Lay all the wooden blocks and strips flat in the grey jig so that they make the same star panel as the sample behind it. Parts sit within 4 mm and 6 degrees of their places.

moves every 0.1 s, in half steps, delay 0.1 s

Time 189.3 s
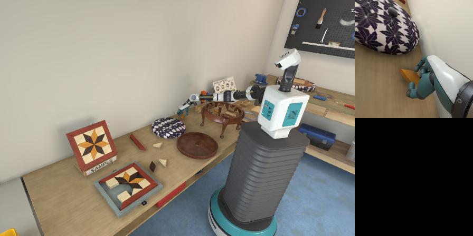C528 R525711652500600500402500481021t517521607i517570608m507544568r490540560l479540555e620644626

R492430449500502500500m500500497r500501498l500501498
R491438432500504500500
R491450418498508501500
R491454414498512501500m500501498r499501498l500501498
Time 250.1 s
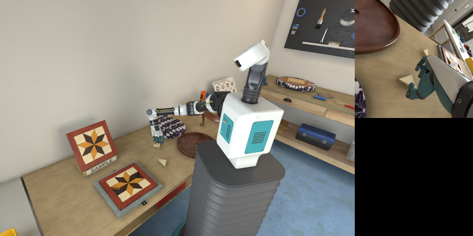C528 R479710537500600500546500411025t517519606i516574608m507543574r490540566l478539559e536635536

R499514498
R499532498
R500536496
R501524497t500504500i500495500
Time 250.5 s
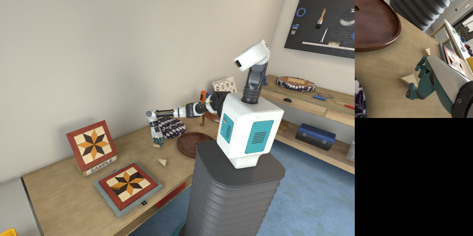C528 R479714537500600500546499411025t517519606i516574608m507543574r490540566l478539559e535637533

R501512497
Rt500504500i501495500
Ri501495500
Ri500499500
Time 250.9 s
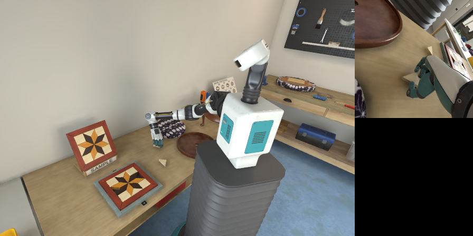C528 R479717537500600500546500411019t517523607i517569608m507543574r490540566l478539559e533640531

Ri500498499
Rt500504499i500496498m500500497r500500498l501501498
Rt500505498i501494497r500500497
R501486497m500500497l501501497
R501466497t500506498i501492497m500500497r500500497
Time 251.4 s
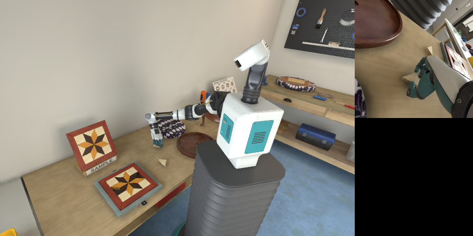C528 R479717537500600500546500411019t517523607i517569608m507543571r490540564l479540557e533640531

R500446491500504500500m500500497r500500497l500500498
R496438477500510500500m500500497l500500498
R490450454500520500500m500500497r500500497l500500498
R484466430500530500500
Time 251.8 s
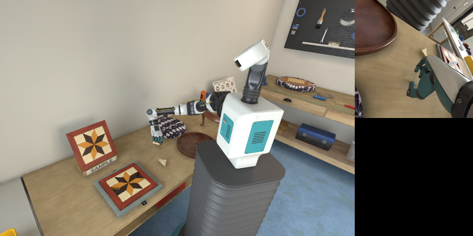C528 R478707534500600500543500410019t517523607i517569608m507543568r490540561l479540555e536634536

R481484414498536501500m500500497r500501497l500501498
R479492406498540501500
R477496401498542501500
R475496401498542501500m500501498r500501498l500501498
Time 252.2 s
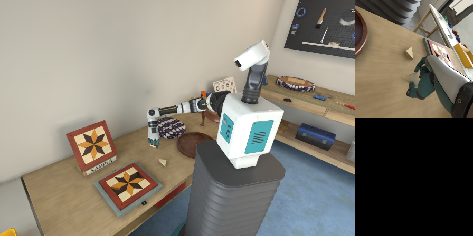C528 R474705518500600500519500402019t517523607i517569608m507543565r490541558l478541552e540630540

R474496400498542501500
R475496401500542500500
R477498401500542500500t500507497m500501499r499501499
R475498401499542503500
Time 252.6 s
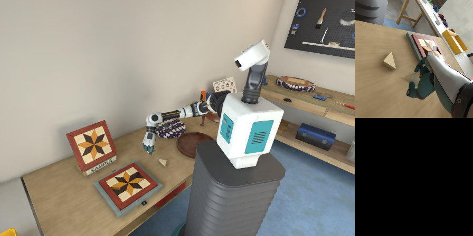C528 R469705499501600500491500400019t517523607i517569608m507544563r490542556l478542551e543636537

R474496400499544503500
R475496401501544502500
R477498401500542500500
R475498401500542500500
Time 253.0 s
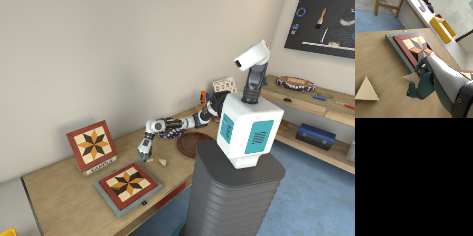C528 R464705480500600500462500407019t517523607i517569608m507545563r490542556l478542551e547651526

R475498401500542500500
R476500403501542502500
R480504412501538502500
R483510429503530501500
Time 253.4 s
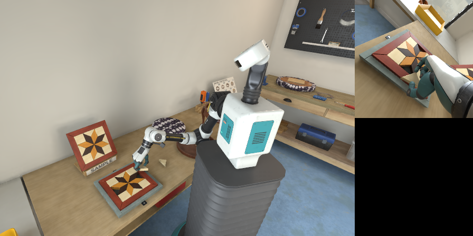C528 R459705461500600499438499422019t517523607i517569608m507545563r490542556l478542551e548667500

R490510454503520501500
hold
hold
hold
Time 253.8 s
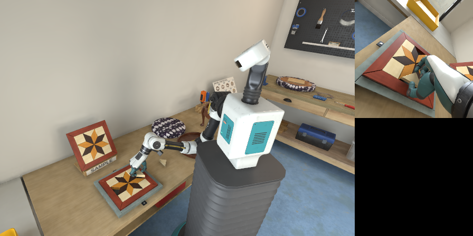C528 R457707453500600500429500430019t517523607i517569608m507545563r490542556l478542551e549672482

hold
R499504498506500489500
R497510499511500480500
R497510497
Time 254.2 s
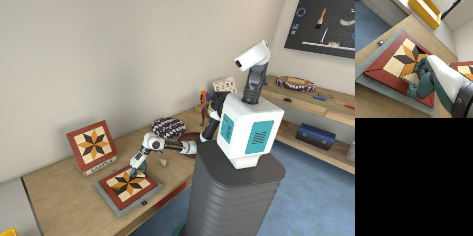C528 R457708453504600502429504430019t517523607i517569608m507545563r490542556l478542551e549672482

R499508498504500494500
R501504497
R498500496
hold
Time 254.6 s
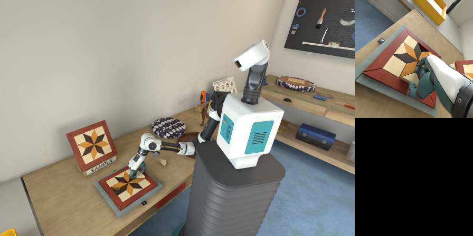C528 R457709453509599505429510430019t517523607i517569608m507545563r490542556l478542551e545671479

hold
R503500501494500507500
R505502502488500512500
R506510504486500513500
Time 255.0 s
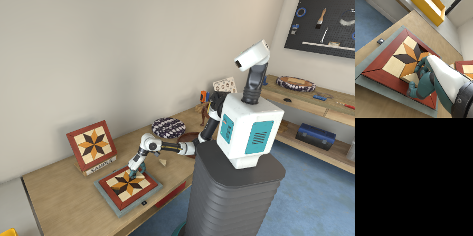C528 R456710453506600503429506430019t517523607i517569608m507545563r490542556l478542551e545671479

R505514502489500509500t500505498i501494498
R503512501t500502499i500498499
R502506499499500503500t500499500i500501500
Rt500496500i500503500
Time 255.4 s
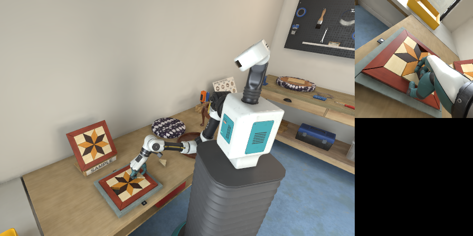C528 R457712454501600496429498430019t517523607i517570608m507545563r490542556l478542551e550671484

R501498497
hold
hold
hold
R501476497
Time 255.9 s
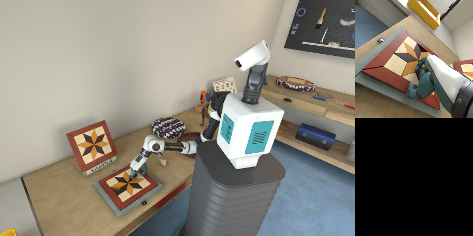C528 R457713454501600497429498430024t517519607i517572608m507545563r490542556l478542551e550671484

R503458501t499498501i500502500
R512456512503500501500t499499500m500499504r500498502l500499501
R525474526507502501500t499500500m500499506r500498506l501498505
R545488546t500501499r500499505l500499504
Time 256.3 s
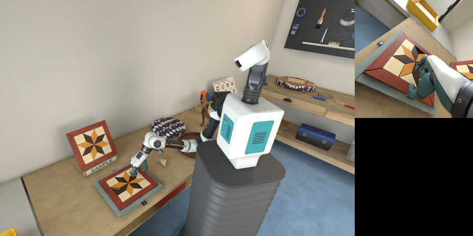C528 R458707455500600498429498430026t516518607i517574608m507544564r490541557l478541551e550671486

R558496566503504501500m500500506r500500504l500499503
R569498580500504500500m500500506r500500502l501498503
R573498583500504500500r500500502l501498503
R575498582500504500500r500500502
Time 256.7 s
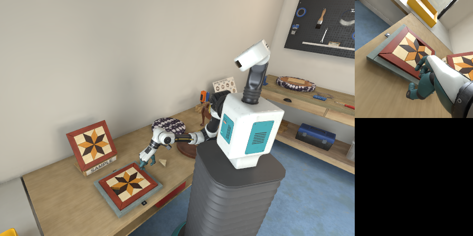C528 R469706469499600500427499432025t516519606i517574608m507544572r490540562l478539556e561666504

R574500581500504500500r500500502
R569502574499504498500r500500502l500501501
R564504572501504497500r500500502
R554510561r500500502l500501501
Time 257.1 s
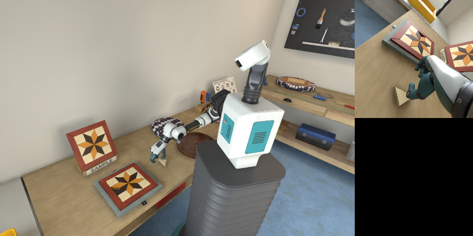C528 R484706485500600500425499434025t516519606i517574608m507544574r490540564l478539558e570643534

R546518547
R529516531l501500501
R515508513
hold
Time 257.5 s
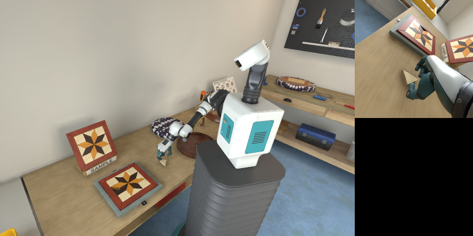C528 R492709494500600500425500434025t516519606i517574608m507544574r490540566l479539559e567621548

hold
R499498498500500500500
hold
R498502501
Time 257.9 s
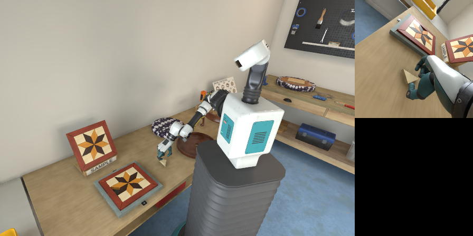C528 R492709494500600500425500434025t516519606i517574608m507544574r490540566l479539560e567620548

R496518500
R495534498
R496536495
R498526496t500504500i500494499
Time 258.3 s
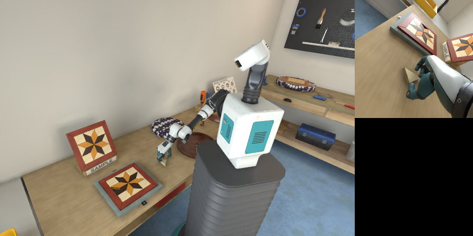C528 R492714494500600500424500434025t516519606i517574608m507544574r490540566l479539560e571627544

R499512498
R499504498
Ri500496500
Rt500498500i500499500
Rt500500499i500497499m500500499r500500499l500500499
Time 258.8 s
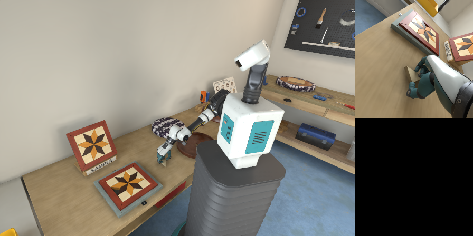C528 R492717494500600500425500434019t516522606i517569608m507544574r490540566l479539560e574633540

Rt500504499i501495498m500500497r500500497l500500497
Rt500504499i501496498
R499498498t500506499i501494498m500500497r500500497
R499494498i501493497m500500497r500500497l501501497
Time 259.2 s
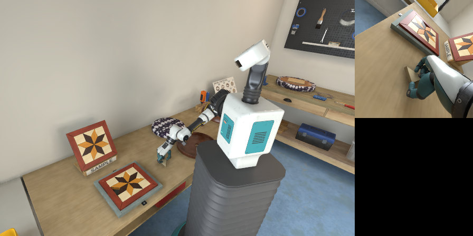C528 R492717494500600500425500434019t517522607i517568608m507544571r490540564l479539557e574633541

R499476498m500500497
R496458495m500500497r500500497
R488458483m500500497r500501497l500500498
R474468468
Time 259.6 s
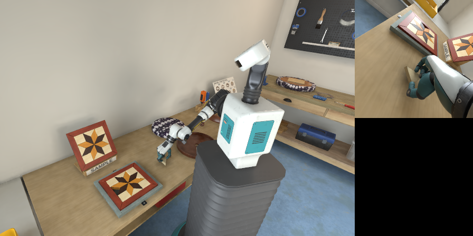C528 R491713494500600500425500434019t517522607i517569607m507544568r490540561l479540554e571627544

R457466449i501492498m500500497r500501497l500500498
R442462436500498500500
R431470426
R429486420500496500500m500501498r500501499l500501499
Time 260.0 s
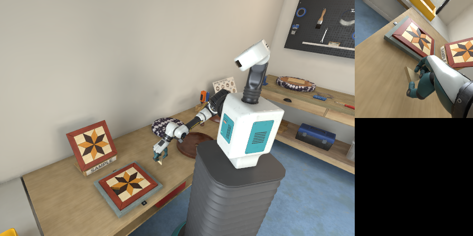C528 R484706486500600500425500434019t517522607i517568608m507544564r490541557l479540552e569637539

R424496414
R423498412500496500500
R423498412r500501499l500501499
R423496412501496502500
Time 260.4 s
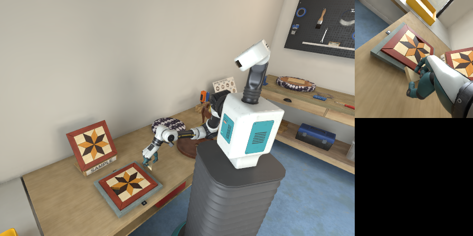C528 R469705470500600499426500433019t517522607i517568608m507545563r490542557l478541551e562664510

R421496413
R421496413500496500500
R423496412
R422496410501498502500
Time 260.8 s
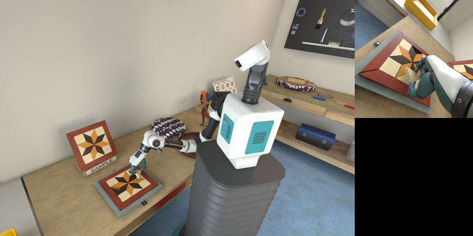C528 R453705453500600499428500431019t517522607i517568608m507545562r490543556l478542550e546671482

R423498412501498502500
R425500413501496502500
R436506428
R453510445
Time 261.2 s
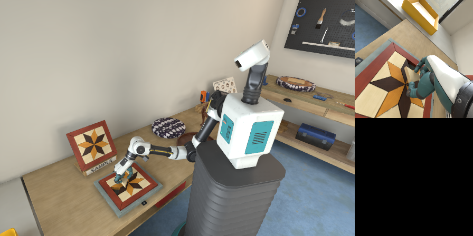C528 R438705436500600500430500429019t517522607i517568608m507545562r490543556l478542550e531667463

R476508471501500502500
R492500488
hold
hold
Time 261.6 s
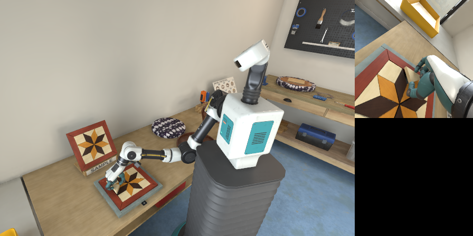C528 R431707428500600500430500428019t517522607i517568608m507545562r490543556l478542550e525663456

hold
R503498501500504509500
R504498500497506517500
R507498501497508521500
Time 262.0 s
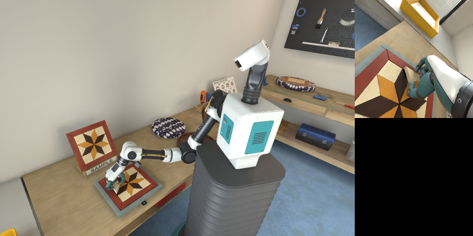C528 R431707428498600500430499429019t517522607i517568608m507545562r490543556l478542550e525664456

R506496499497508521500
R504500498498504514500
R502504499
R500508500
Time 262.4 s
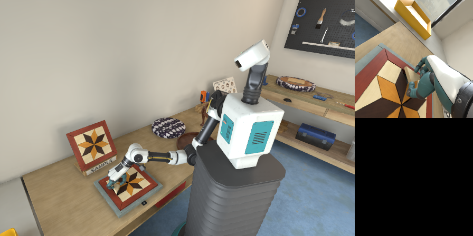C528 R431707429485599498427488432019t517522607i517568608m507545562r490543556l478542550e533667456

R502510499
R504504500
R507500501t498505497
R505496502
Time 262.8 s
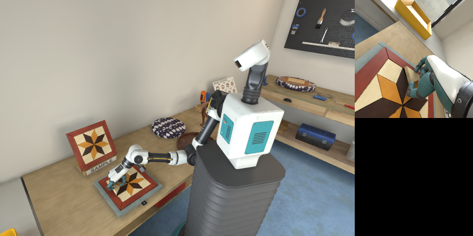C528 R431709429485599498428487432019t517522607i517568608m507545562r490543556l478542550e533667457

R503498501502500499500
R499498498507500492500
R498502495512500488500
R498510495514500487500
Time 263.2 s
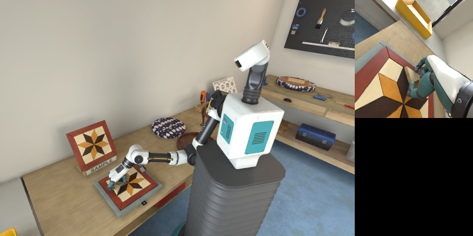C528 R432709429487599499427490432019t516523607i517569609m507545562r490543556l478542550e532667456

R500516496509500491500t499503498i501494497
R501514497506500495500t500501499i500498499
Rt500499500i500501500
Rt500497500i499504501
